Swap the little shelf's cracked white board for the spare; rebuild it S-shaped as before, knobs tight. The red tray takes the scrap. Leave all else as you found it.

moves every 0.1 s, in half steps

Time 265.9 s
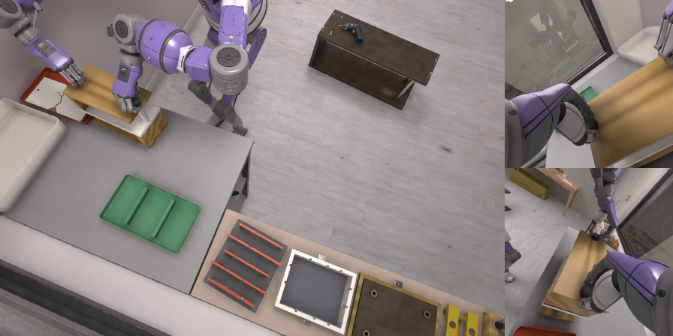C570 R362684396500600500581500441028t515526625i521569625m504569626r487565621e347642480 L412684372500600500541500591025t515473625i521434625m504433626r487434621e491636362

R500502500500566500500t502514496i499494498m500497498 L501502502502564499500t500496499i499504499m500501499r500504500
R502500499500596500500t502519494i499490497m500495498 L503502503500596500500t500488496i499508498m501502498
R504498500498600501500m500495498e484472558 L505500502500602500500t500485496i500508498e584500510
R504498499498598501500t502517495i500488497m500494498r500498500 L504500499500600500500t500485496i500509498m501504499
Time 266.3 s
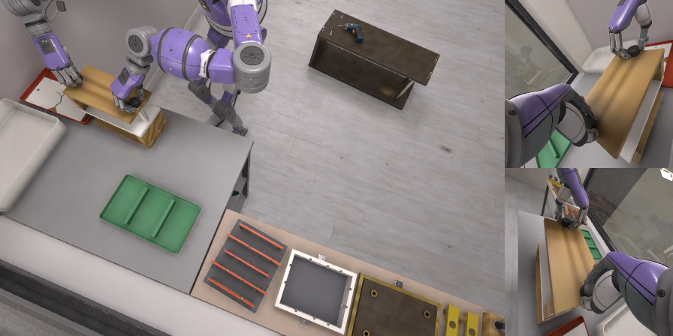C570 R362684396499600501531501405024t514530623i521568625m504568625r487565621e344639491 L412684373501600500587499550023t516472624i521435625m504433625r487438621e504636363

R503500497498596501500 L503500497501598502500t500485496i500511497m500506498
R502498495497598499500 L503500497501596502500t501484495
R500498496499596498500 L501500497501594502500t501482495i499512496m500507498r500502500
R500498496500596500500 L500500496503596501500
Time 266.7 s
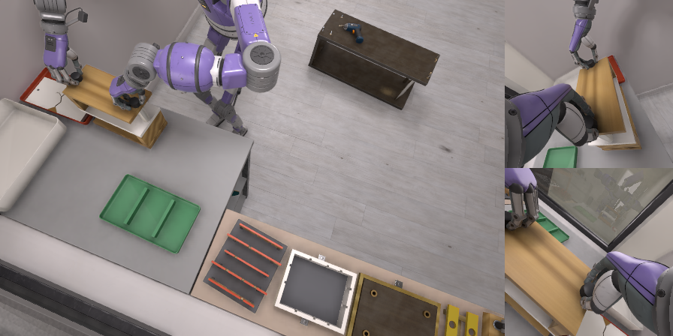C570 R362684396500600500473500404023t514529624i522567625m504567625r487563621e344636491 L413684373501600500600499494022t516471624i522436625m504434625r487439621e510636365

R500500496500600500500 L500500496503600501500e460510492
R498500494500606500500 L500500496500604500500
R498500494501614502500 L499500496500614500500
R496500495501616502500e543502401 L499500496503616501500e402512491
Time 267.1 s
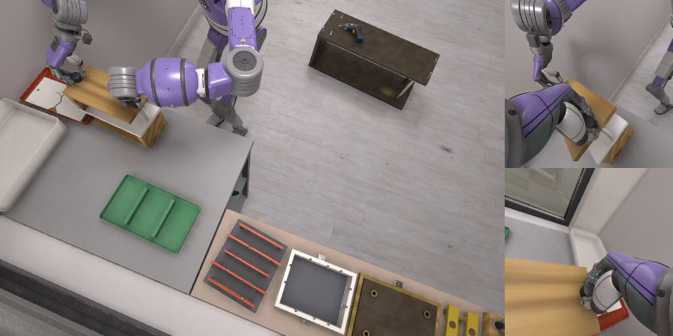C570 R362684395500600500411500455023t514529624i522567625m504567625r487563621e348636477 L413684372501600500562499422022t517472624i521436625m504434625r487440621e499639363

R497500497501602502500t502512497i499493498m500497499e545484412 L497500499503602501500t499488497i499508498m500504499
R497500499501560502500t501503500i500499500m500499500e529474448 L497500499500560500500t500497500i500502500m500501500
Rt501499500i500501500m500501500r500501500 Lt500501500i500499500m500499500r500499500
Rt501499500i500502500m500501500r500502500e503482497 Lt499501500i500498500m500498500r500498500
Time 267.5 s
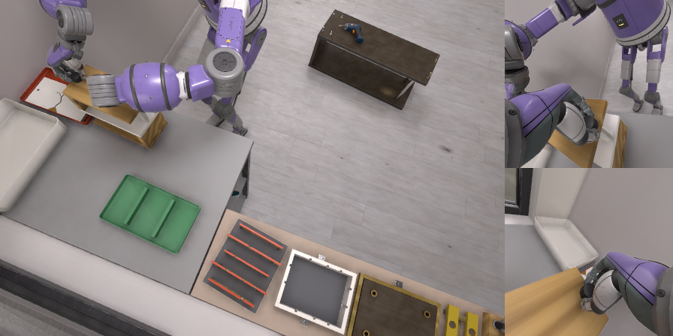C570 R362684395499600499401499490026t513527624i522568625m504568625r487563621e354633466 L413684372500600500530500405025t518473624i521434626m504433625r487440621e487639363

R498500501502486499500t501499500i500503500m500502500r500503500 L498500501500484500500t499502500i500498500m500497500r500497500
R500500500502446499500t501499500i500503500m500503500r500503500e476484544 L498500501500444500500t499502500i500498500m500497500r500497500
R501502502502408499500t502493500i500507500m500507500r500510500 L501502502502408499500t498506500i500493500m500493500r500490500
R502500506502388499500t502491500r500511500 L501500502500390500500t498508500i500490500m500493500r500487500
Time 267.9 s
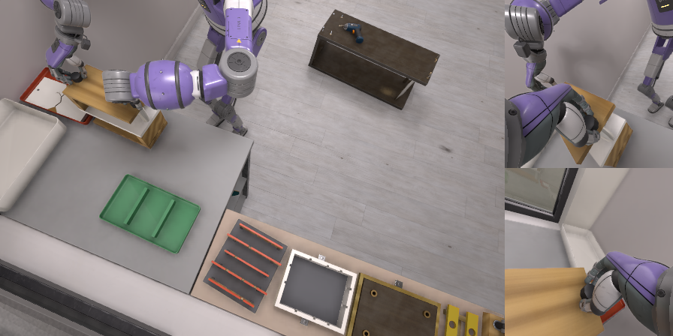C570 R362684395500600500414500449035t514523624i522573625m504573625r487570621e350630473 L413684372501600500568500427034t516477624i522430625m504428625r487433621e496639363

R500500504502386499500t502490500 L498500501500386500500i499489499r500488500e584480510
R500500504500392500500t501496500 L496500501500392500500i499491499
R501500504500398500500m500501500 L499500503501398502500i499496500
R501500502499404498500t499501500i499500500 L499500503501406502500i500502501
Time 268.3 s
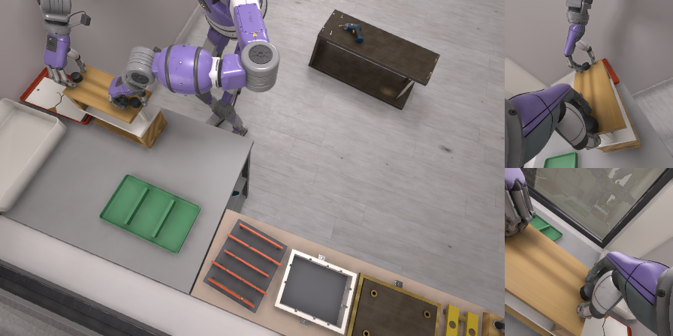C570 R362684395499600500471500404044t515516624i522576625m504576625r487577621e344632489 L412684372500600500600499492046t515483624i521420625m504424625r487424621e509635364

R498500501501406497500 L498500501501406502500
R496500501499408498500 L497500499500408500500
R496500501499408498500t500501500 L497500499500408500500i500502500
R498500501500406500500e507540474 L497500499500406500500
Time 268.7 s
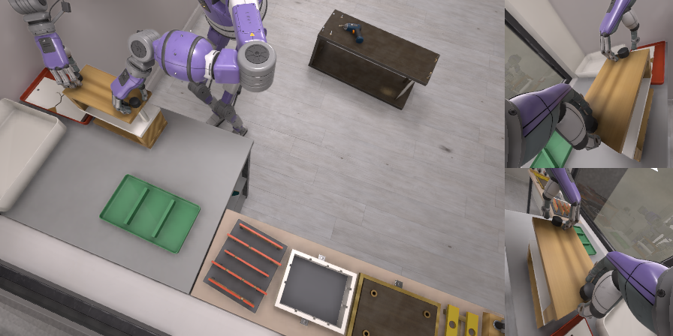C570 R362684396500600500534500406044t515517624i521576625m504576625r487577621e344636492 L412684372500600500585500553044t515483624i521424626m504424625r487424621e507635364

R498500501500400500500 L497500499500398500500
R498502501500394500500 L497500497500394500500
R498500501499422498500 L497500499500422500500
R502498499500462500500 L497500499499462498500
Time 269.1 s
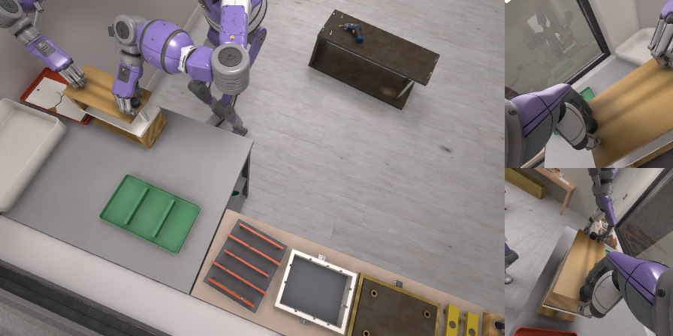C570 R361684396501600500581499441043t515518624i521576625m504576625r487577621e347642481 L412684372499600501540500592044t515483624i521424626m504424625r487424621e492635362

R501500502
hold
R498500501500500500500
hold
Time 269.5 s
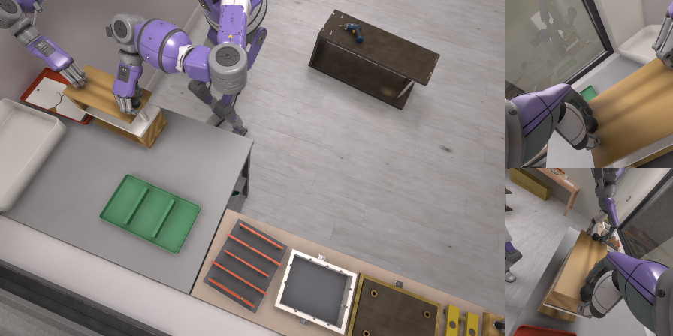C570 R361684396500600500582500443043t515518624i521576625m504576625r487577621e347642480 L412684372500600500539500592044t515483624i521424626m504424625r487424621e490635363

R500500500
L500502500
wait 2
Rt500501500i500499500m500499500r500499500 L500500500500502500500t500498500i500502500m500502500r500501500
R500500500500502500500t500507500i500494500m500493500r500493500 Lt500492500i500508500m500507500r500507500
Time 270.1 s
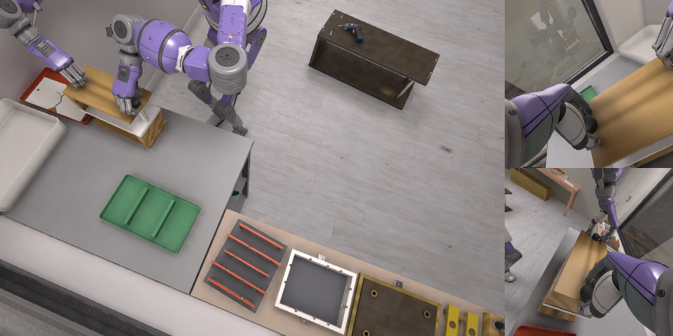C570 R362684396500600500582500443043t515518624i521576625m504576625r487577621e347642480 L412684372500600500539500592044t515483624i521424626m504425625r487424621e490636363

R500500500500504500500t500512500i500489500m500488500r500488500 L500500500500502500500t500488500i500513500m500512500r500512500
R500500500500512500500t500511500i500489500m500488500r500488500 L500500500500510500500t500488500m500511500r500512500
R502500499501548502500t500501500i501500500m501500500r500495500 L502500499500548500500t500495499i500504499m501502499r500507500e552494501
R502502499501586502500t501506498i500499499m501500499r500499500 L503502501500586500500t501490497i500505498m501502498r500504500
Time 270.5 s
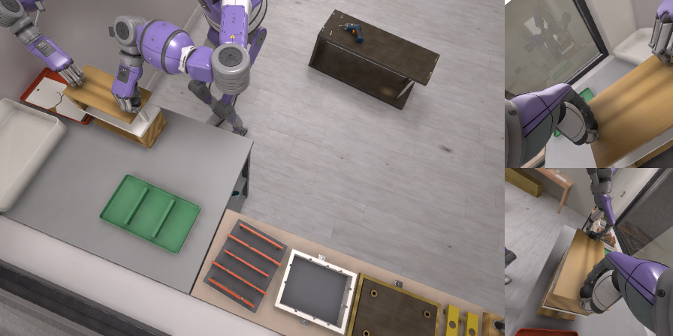C570 R362684396499600500573501431026t515526625i521567625m504567626r487564621e346641483 L412684372500600500552500586025t516474625i521435626m503434626r487436621e494635363

R502500499498600501500t502514496i500495498m501498498 L503502501501600502500t501482494i500509497m501503498
R501500497497602499500t502518495i499491498m500495498 L502500499501602502500t500481494i500510497m500505498
R501500497497598499500t501514496m500494498 L501500497501600502500i500511497m500506499r500502500
R500500496499594498500t501515495i499490498m500492498r500498500e499492503 L501500497501596502500m500507498
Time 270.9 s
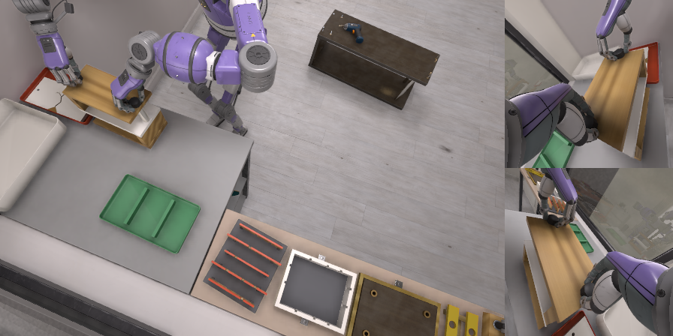C570 R362684396499600500512500401023t515530623i521567625m504568625r487565622e344637493 L412685372501600500595499533023t516471624i521435625m504434625r487438621e509636364

R500500496500596500500r500497500 L501500497501596502500i499511497
R499500496498598501500 L500500496500596500500
R499500496498598501500t501516496 L499500496500598500500e469506493
R496500495500602500500 L499500496502602499500
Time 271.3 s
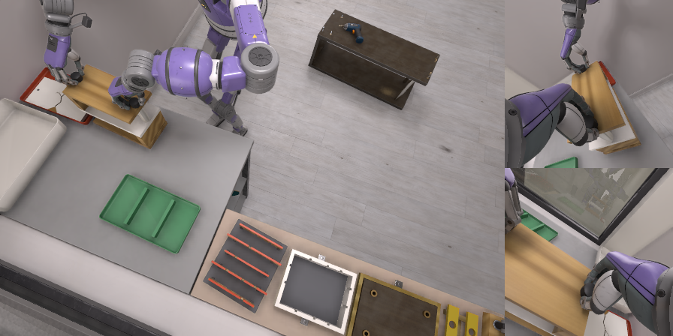C570 R362684395500600500449500414023t515529623i521566625m504568625r487562622e345637487 L413685372500600500595500468023t517471624i521435625m504434625r487439621e508637364

R496500495500612500500e530494411 L499500496502612499500
R496500495500616500500 L499500498502616499500
R497500497501612502500t501515495i500493498m500494498e545486407 L499500498500614500500t499485495i500510497m500505498e400506496
R497500499501580502500t501506498i500497499m500498499e538476432 L498500501500582500500t499494498i500504499m500502499
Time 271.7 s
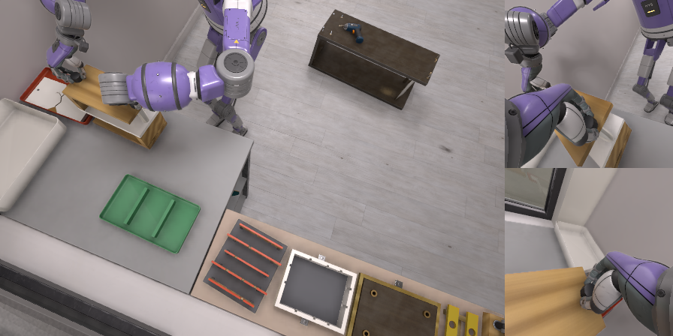C570 R362684394501600500403500476023t514529624i521566625m504567625r487562621e352637469 L413685371500600500544500410023t517471624i521435625m504434625r487439621e491640363

Rt501500500i500501500m500501500 Lt500501500i500499500m500499500
Rt501499500r500501500e504480494 Lr500499500
R501500502500494500500t501498500i500502500m500502500r500503500 L501500502500496500500t500501500i500497500m500498500r500497500
R500500500500462500500t500498500i500502500m500502500r500504500e481482533 L501500502500462500500t500501500i500497500m500497500r500496500
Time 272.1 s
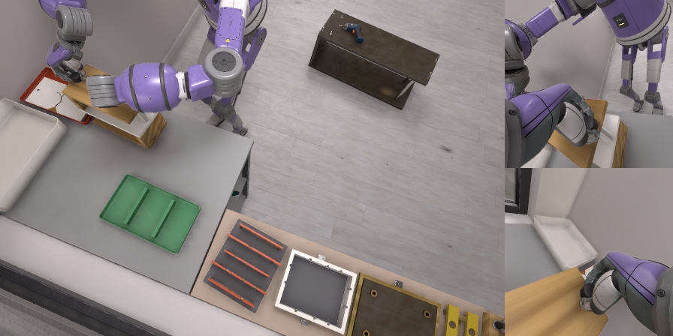C570 R362684395499600500401499490026t515527624i521567625m504569625r487563622e354632466 L412685371500600500531500405026t517474624i521434625m504433625r487439621e487639363

R501502502501420497500t500495500i500505500m500504500r500506500 L501500502499420498500t500504500i500495500m500495500r500494500
R502500506502392499500t500491500i500508500m500507500r500512500 L501500502499392498500t499508500i500490500m500492500r500487500e597488505
R504500505500386500500t499490500 L499500503500386500500i500489500r500488500
R503500501499390498500t500494500 L498500501501392502500t499505500
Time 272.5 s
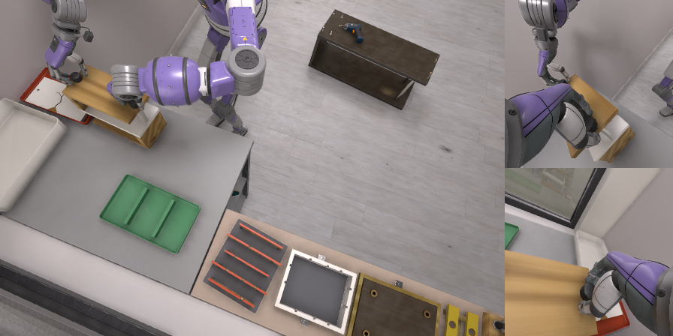C570 R362684395499600501427500431041t515519624i521575625m504576625r487574622e347631480 L413684372501600499582499443041t516480624i521425625m504425625r487427622e503637363

R501500502499400498500 L499502503501400502500i500498500
R499500503499408498500t500500501 L498500501501408502500
R499500503499408498500 L499500503500408500500i500502500
R498500501499408498500t500501500 L497500499500408500500
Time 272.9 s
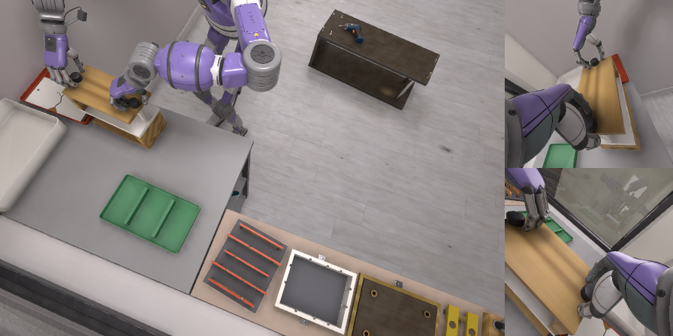C570 R362684396500600501487500401045t515517625i521576625m504576625r487577622e344634492 L412685372501600500600499508044t516482624i521423625m504424625r487423621e511635365

R496500501499408498500 L496500500500408500500
R496500501500408500500 L497500499500406500500
R498500501500406500500 L497500499500404500500
R498500501500396500500 L497502497500396500500e412496489
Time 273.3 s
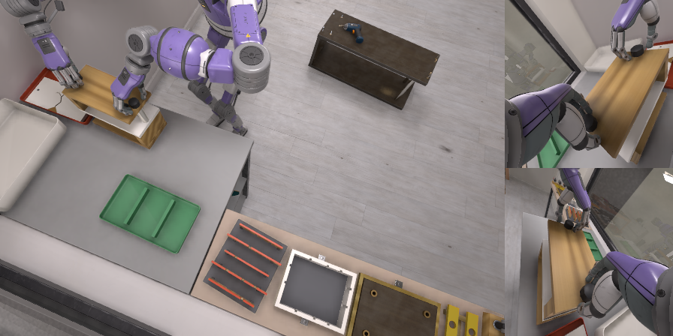C570 R362684396500600500542500409044t515518624i521576625m504577625r487577622e345638489 L412684372500600500580499560044t516483624i521424625m504424625r487423621e502636363

R500500500500404500500t500504500i500496500m500495500r500496500 L497500497500406500500t499496500i500504500m500504500r500504500
R500500500500444500500t500510500i500491500m500490500r500490500 L499500498499444498500t499490500i500509500m500509500r500510500
Rt500511500i500489500m500488500r500488500 L500500500499482498500t500489500i500511500m500511500r500512500
Rt500507500m500496500r500493500 Lm500507500r500507500
